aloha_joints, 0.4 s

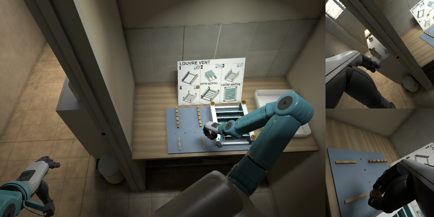R joints 9 126 -51 138 -1 -23 118, 319 -439 145, 1 0 -100, 99 -13 1, 18, tips 16 29 124, 22 62 126, 4 63 125. L joints 124 37 -48 79 95 -114 17, 434 217 599, 0 -1 -100, -82 57 0, 96, tips 15 12 123, 21 -106 124, 4 -106 125. Torso joints 316. Base. Camera 73 108 1216, 43 -38 -82, -71 -70 -4
[2.168, 0.637, -0.832, 1.386, 1.658, -1.997, 0.305, 1.00, 0.015, 0.012, 0.123, 0.021, -0.106, 0.124, 0.004, -0.106, 0.125, 0.159, 2.202, -0.898, 2.411, -0.013, -0.406, 2.067, 0.19, 0.016, 0.029, 0.124, 0.022, 0.062, 0.126, 0.004, 0.063, 0.125, 0.316, 0.000, 0.000, 0.000]

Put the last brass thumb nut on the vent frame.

[2.168, 0.637, -0.833, 1.385, 1.657, -1.997, 0.303, 1.00, 0.015, 0.012, 0.123, 0.021, -0.106, 0.124, 0.004, -0.106, 0.125, 0.571, 2.133, -1.238, 2.143, -0.370, 0.230, 1.821, 0.04, 0.017, 0.042, 0.121, 0.021, 0.053, 0.123, 0.004, 0.059, 0.124, 0.316, 0.000, 0.000, 0.000]
